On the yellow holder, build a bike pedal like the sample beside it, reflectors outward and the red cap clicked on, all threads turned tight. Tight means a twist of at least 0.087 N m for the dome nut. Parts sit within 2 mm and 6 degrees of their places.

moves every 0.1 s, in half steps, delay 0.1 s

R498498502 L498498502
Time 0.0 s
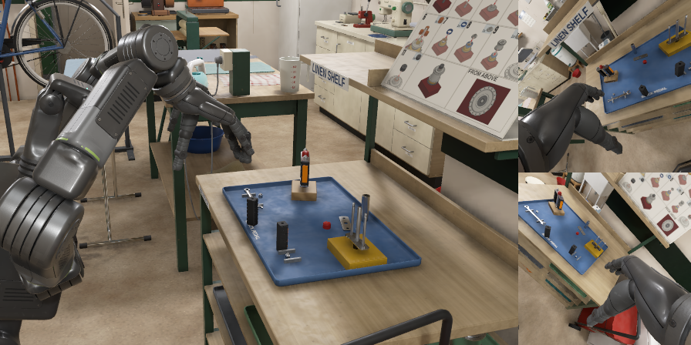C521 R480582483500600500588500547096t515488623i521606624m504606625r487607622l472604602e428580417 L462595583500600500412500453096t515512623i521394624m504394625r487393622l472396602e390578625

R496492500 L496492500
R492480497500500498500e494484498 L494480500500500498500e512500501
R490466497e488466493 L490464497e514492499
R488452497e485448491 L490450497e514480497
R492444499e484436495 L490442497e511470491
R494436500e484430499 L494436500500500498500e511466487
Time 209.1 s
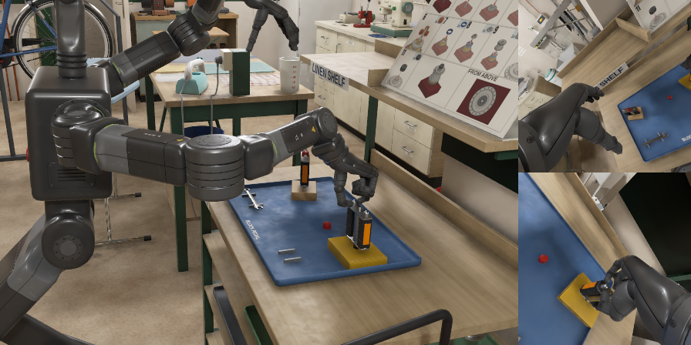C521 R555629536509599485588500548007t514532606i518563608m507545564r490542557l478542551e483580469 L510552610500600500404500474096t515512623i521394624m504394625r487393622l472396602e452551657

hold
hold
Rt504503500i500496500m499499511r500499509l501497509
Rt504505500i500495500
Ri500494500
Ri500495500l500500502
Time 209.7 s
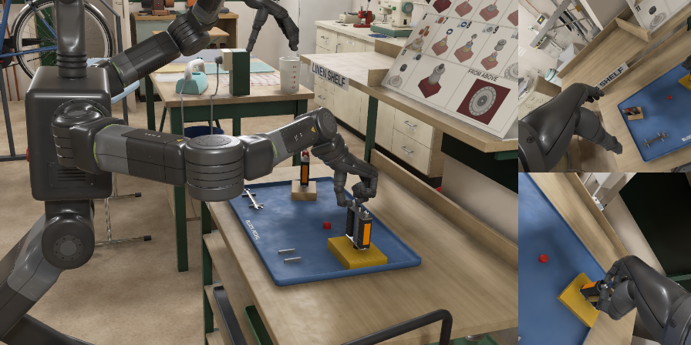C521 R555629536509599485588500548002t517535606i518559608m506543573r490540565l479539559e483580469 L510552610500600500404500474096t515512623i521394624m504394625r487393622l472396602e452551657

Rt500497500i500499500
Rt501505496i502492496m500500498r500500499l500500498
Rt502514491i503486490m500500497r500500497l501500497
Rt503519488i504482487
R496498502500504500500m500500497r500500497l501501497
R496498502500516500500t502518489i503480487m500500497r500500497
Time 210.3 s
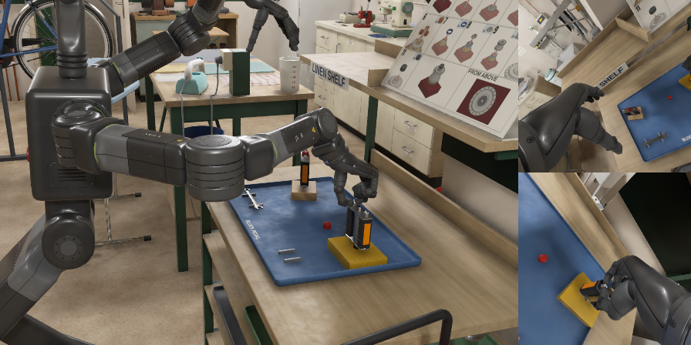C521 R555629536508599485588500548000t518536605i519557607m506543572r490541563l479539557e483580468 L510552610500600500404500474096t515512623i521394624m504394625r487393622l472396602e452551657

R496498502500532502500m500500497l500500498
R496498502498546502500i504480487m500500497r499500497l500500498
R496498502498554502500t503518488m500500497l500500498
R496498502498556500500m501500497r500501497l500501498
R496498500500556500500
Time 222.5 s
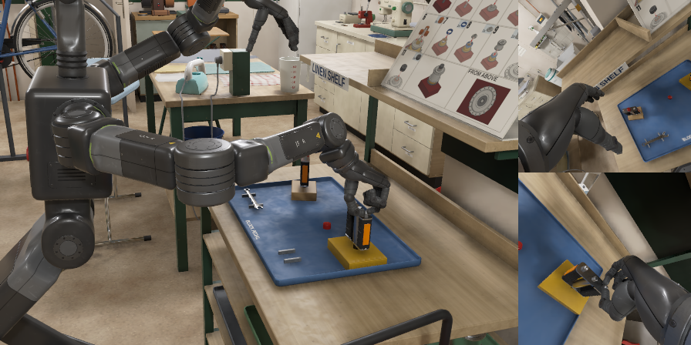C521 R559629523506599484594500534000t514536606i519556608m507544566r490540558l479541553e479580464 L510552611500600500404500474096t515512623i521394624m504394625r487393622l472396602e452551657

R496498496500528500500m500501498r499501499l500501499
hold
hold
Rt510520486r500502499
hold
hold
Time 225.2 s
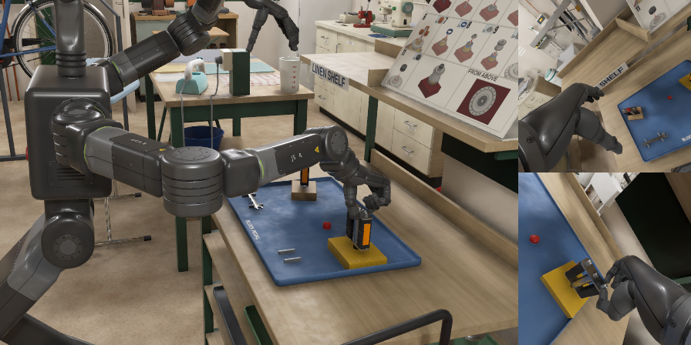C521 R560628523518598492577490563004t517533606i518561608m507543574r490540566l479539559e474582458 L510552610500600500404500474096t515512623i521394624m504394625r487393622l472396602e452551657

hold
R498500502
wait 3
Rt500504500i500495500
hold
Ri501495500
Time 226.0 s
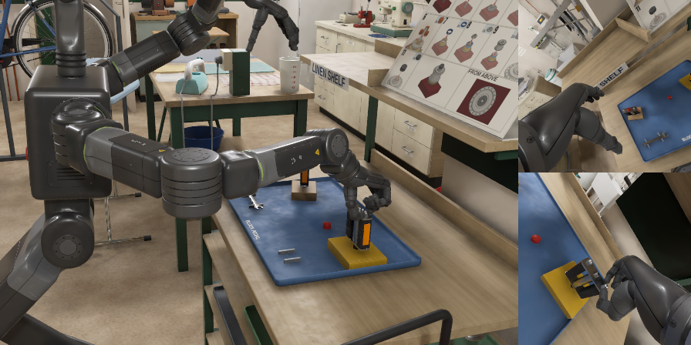C521 R560629523519598493577490563003t517534606i518560608m507543574r490540566l479539560e474582458 L510552610500600500404500474096t515512623i521394624m504394625r487393622l472396602e452551657

Rt501502499i501496498
Rt502512493i503488492m500500497r500500498l500500498
Rt503520486i504481485r500500497
R498498502500504500500t503523484i505479484m500500497l501500497
R498498502500516500500t503524484i505478483m500500497r500500497
R498498502498528500500m500500497r500500497l501501498
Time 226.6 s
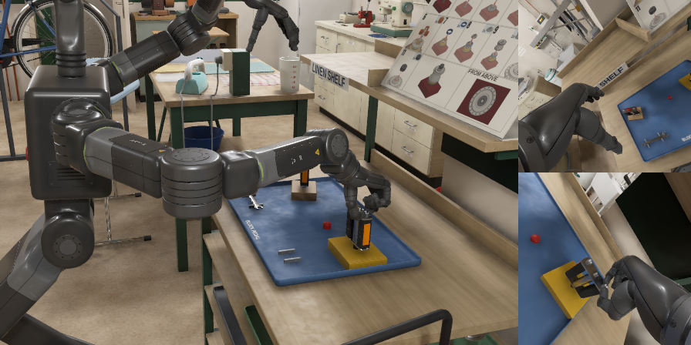C521 R560629522518598493578490562000t518536606i519557608m507544571r490540563l479539557e474582458 L510552610500600500404500474096t515512623i521394624m504394625r487393622l472396602e452551657

R498498502498538500500m500500497l501500498
R498500502500542500500t504523483i505477483m500500497r500500497l500500498
R498500500500542498500
R498498500500542498500m500500497r500500497l500500498
R498498500500544500500e519492521
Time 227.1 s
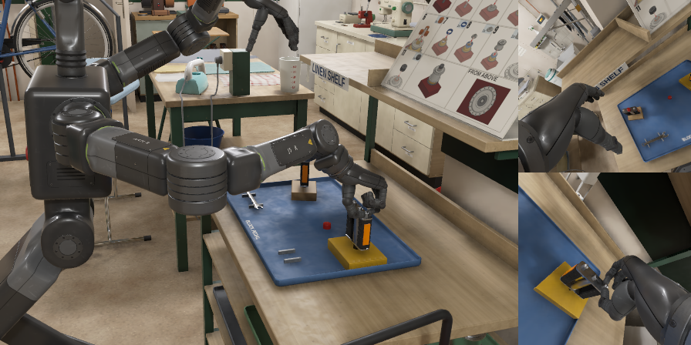C521 R559629522516598487593490536000t515536606i519557608m507544567r490540560l479540554e476582460 L510552610500600500404500474096t515512623i521394624m504394625r487393622l472396602e452551657

R498498500500538500500m500500497r500501498l500501498
hold
hold
Rt508524482m500501499r499501499l500501499
hold
hold
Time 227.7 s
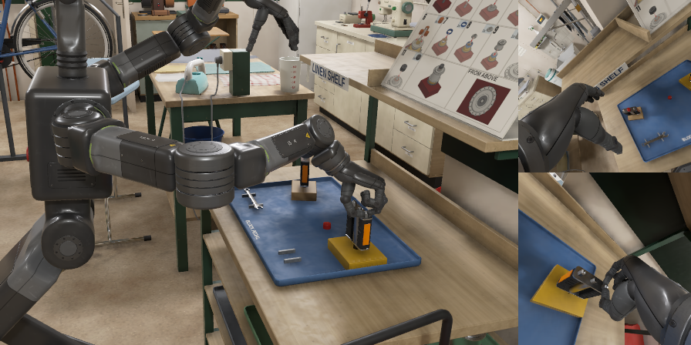C521 R559629522513598485598490517000t514536606i519557608m507544563r490541557l478541552e479581464 L510552610500600500404500474096t515512623i521394624m504394625r487393622l472396602e452551657

Rt508527478i506475479r500502499
Rt508528477i506474478
R498498498500496500500
R500498496500490500500
R500498494500486500500
R501498492500486500500
R500498494500490498500
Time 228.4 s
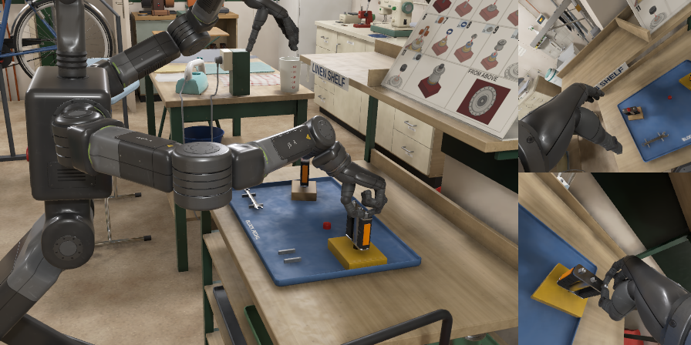C521 R559629522514598486597490524000t515537606i519557608m507545563r490543556l478541551e478581462 L510552610500600500404500474096t515512623i521394624m504394625r487393622l472396602e452551657

R500498494
hold
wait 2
R501498492500504500500
R501498490500506500500
R503498488500510500500
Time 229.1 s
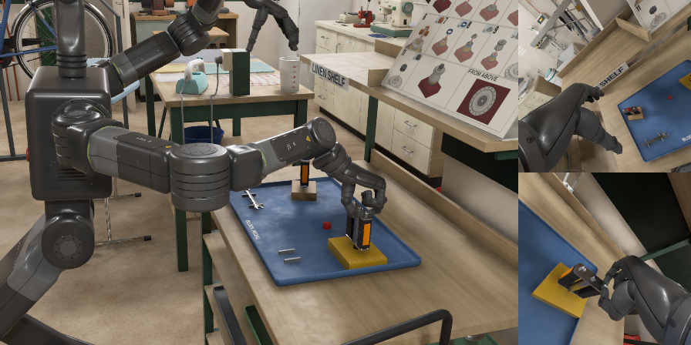C521 R559629522515598486596490527000t516537606i519557608m507545563r490543556l478541551e477582461 L510552610500600500404500474096t515512623i521394624m504394625r487393622l472396602e452551657

R501498486498512500500
R501498486500518500500
R501498486500522500500
R498498498502516498500t505527479i507474479
Rt503523483i505478482
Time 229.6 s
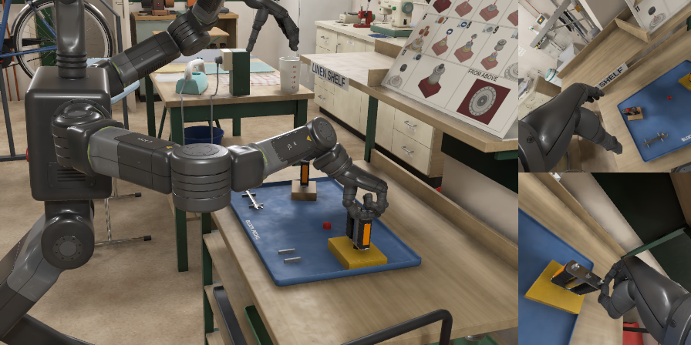C521 R560629519512598485598490515000t519542604i520551606m507545563r490543556l478541551e478582462 L510552609500600500403500474096t515512623i521394624m504394625r487393622l472396602e452551657

R496494506
Rt504524482i506477481m500501499
R498496502500500500500t503521485i505479484r500501499l500501499
Rt503523483i505477482
Rt504525479i506476478
R498498504t503521484i505479483
Rt502518487i504482486
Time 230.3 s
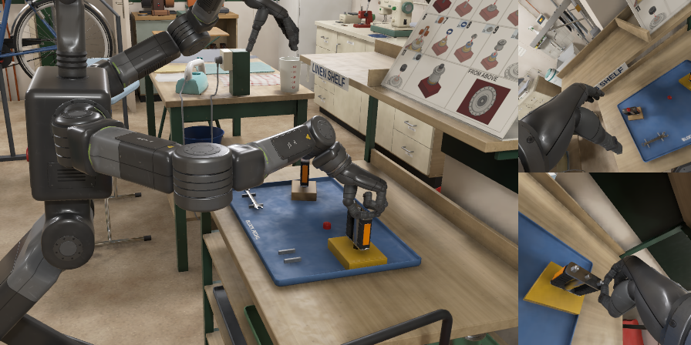C521 R560629519512598484599490513000t518542606i519551608m507546562r490544555l478542550e478582463 L510552610500600500404500474096t515512623i521394624m504394625r487393622l472396602e452551657

R498492502t502515490i503486489m500499501r500499501l501499501
R498480500t499499499i500502497m500499505r499500503l501498503
R494462500500498500500t497481503i497521501m500497508r500497508l501497506
R484444505500494502500t496475503i496528502m499499507r500498506
R457442515502484504500t498476504
R426448531503470508500t500485501m500501505r500500502l500500502e474478472
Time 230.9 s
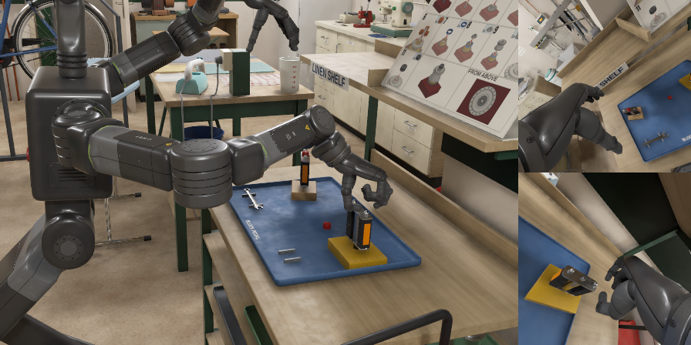C521 R558622520512598485598490516019t515524608i516573609m506543570r490541562l479539556e478580462 L510552610500600500404500474096t515512623i521394624m504394625r487393622l472396602e452551657

R401454543505458510500t501494500m500500504r500500502l500500502
R388456550507452513500r500500502
R386458552507452513500r500500502l500500502
R386456552507450513500
R388458552507450513500
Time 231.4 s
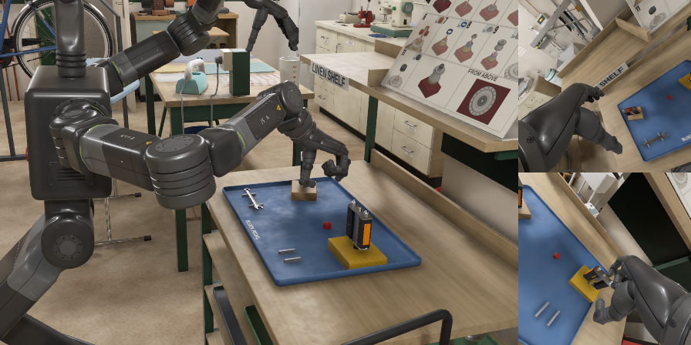C521 R535612530508599493588496548032t516515609i515579610m506543574r490541565l478539559e471576455 L510552610500600500404500474096t515512623i521394624m504394625r487393622l472396602e452551657

R390460550507452513500r500499501
R400462547507458513500
R417468538505464510500
R444478526503476508500e498490498
R471488514502488504500
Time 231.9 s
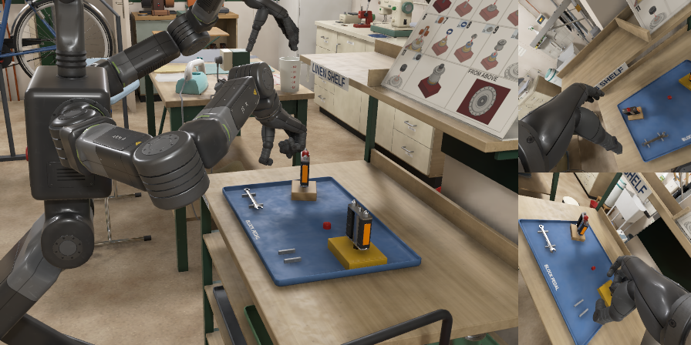C521 R512604541501600499566500575032t516515609i515580610m506543574r490540566l478539559e468575452 L510552610500600500404500474096t515512623i521394624m504394625r487393622l472396602e452551657

hold
hold
hold
hold
B500495497
B500486491
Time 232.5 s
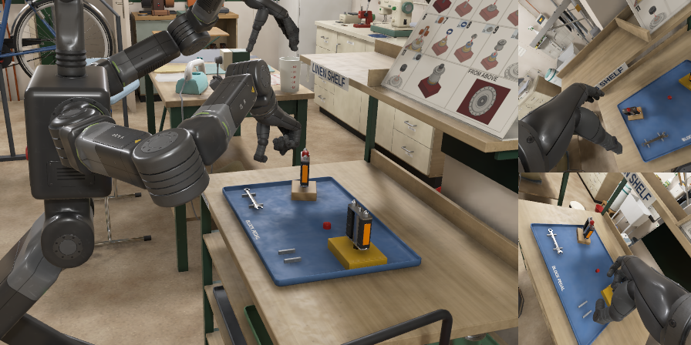C521 R510603542500600500564500577032t516515609i515580610m506543574r490540566l478539559e467574452 L510552610500600500404500474096t515512623i521394624m504394625r487393622l472396602e452551657

B499476483
B498466477
B498458471
B497450466
B497445462
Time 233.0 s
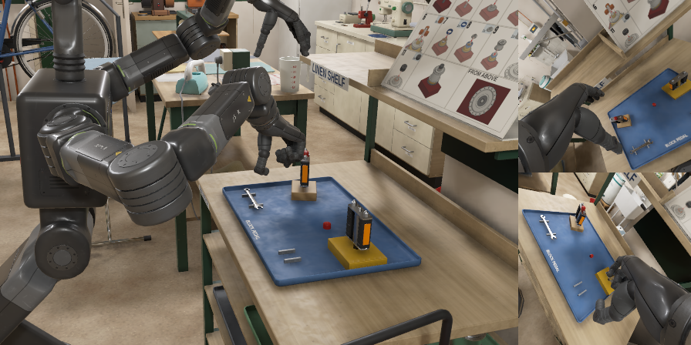C521 R511603518500600500569501572032t516515609i515580610m506543574r490540566l478539559e463574435 L516552586500600500402500481096t515512623i521394624m504394625r487393622l472396602e460550640

B496441459
B496439458
B496439458
B496439458
B496444461
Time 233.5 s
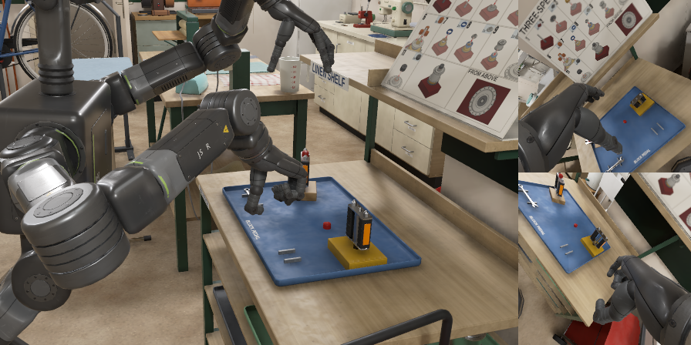C521 R508603470500600500579500561032t516515609i515580610m506543574r490540566l478539559e448574396 L523552537500600500400500496096t515512623i521394624m504394625r487393622l472396602e475550600

B497448464
B498454468
B498461473
B499471480
B499481487
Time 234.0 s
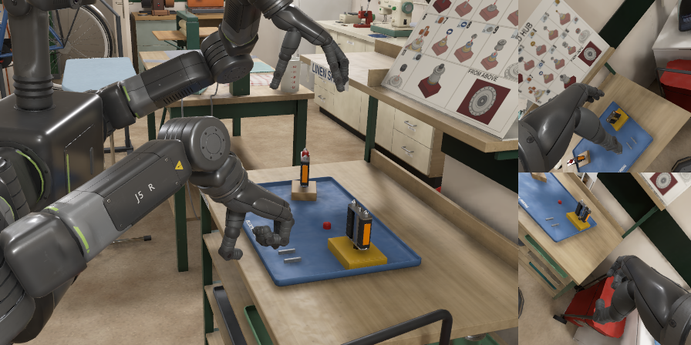C521 R500603434500600500586500551032t516515609i515580610m506543574r490540566l478539559e432574366 L523552498500600500400500507096t515512623i521394624m504394625r487393622l472396602e483551565

B500491493
hold
hold
hold
hold
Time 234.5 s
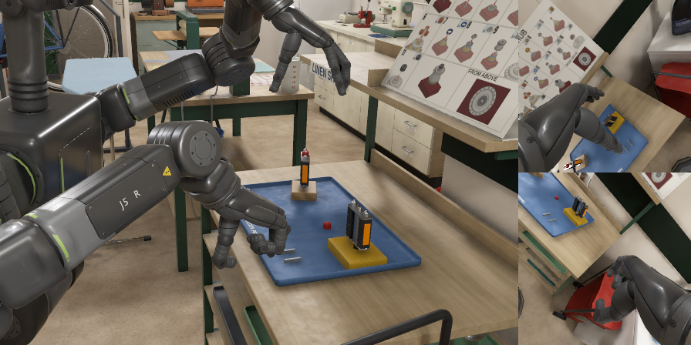C521 R499603430500600500587501550032t516515609i515580610m506543574r490540566l478539559e428574360 L523552494500600500400500509096t515512623i521394624m504394625r487393622l472396602e485551558

hold
hold
hold
hold
hold
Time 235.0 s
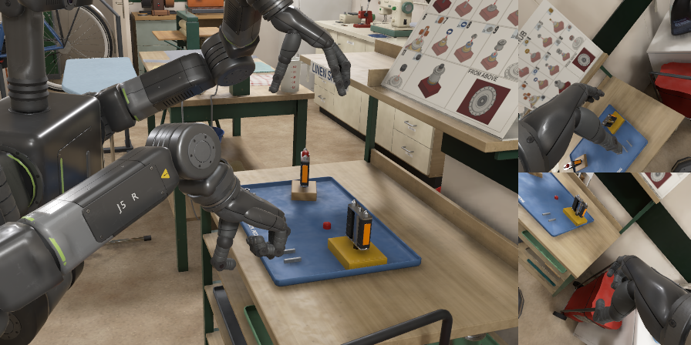C521 R499603429500600500587500550032t516515609i515580610m506543574r490540566l478539559e428574360 L523552493500600500400500509096t515512623i521394624m504394625r487393622l472396602e485550557

hold
hold
hold
Li501500500m501500500r500516501l500505502
Li502500500r500543492l502529507
